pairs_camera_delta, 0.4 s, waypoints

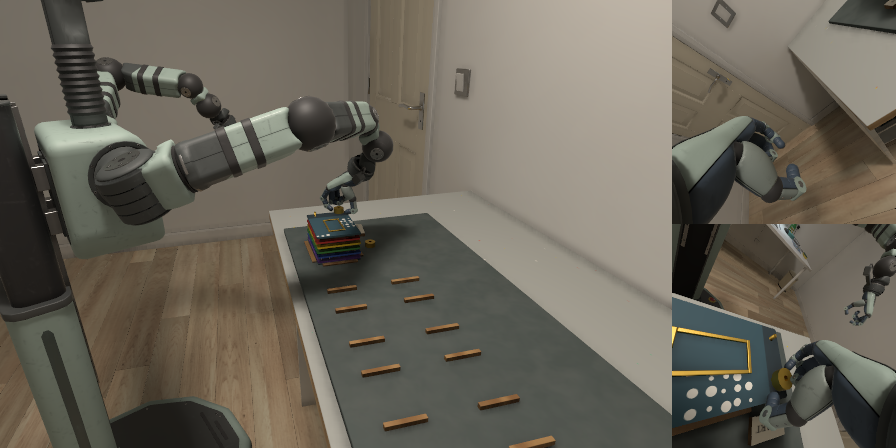R 8 -27 1061, 2 92 39, -84 -20 50, 23, tips 13 15 91, 13 63 92, 5 36 62, -8 34 55. L -275 -197 1337, 2 92 39, -89 20 -42, 15, tips 14 -20 91, 14 -59 92, 5 -36 62, -8 -34 55. Base. Camera 469, -2 -92 -39

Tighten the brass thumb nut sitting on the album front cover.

R: position x=+0 y=-2 z=-1 rotation rx=-0.1 ry=-9.5 rz=-4.5 grip=+1 thumb thumb_x=+0 thumb_y=+0 thumb_z=+0 index index_x=+0 index_y=-1 index_z=+0 middle middle_x=+0 middle_y=+0 middle_z=-1 ring ring_x=+0 ring_y=+0 ring_z=+0 | L: thumb thumb_x=+0 thumb_y=+0 thumb_z=+0 middle middle_x=+0 middle_y=+0 middle_z=+0 ring ring_x=+0 ring_y=+0 ring_z=-1 | base forward=+0 left=+0 turn_left=+0.0
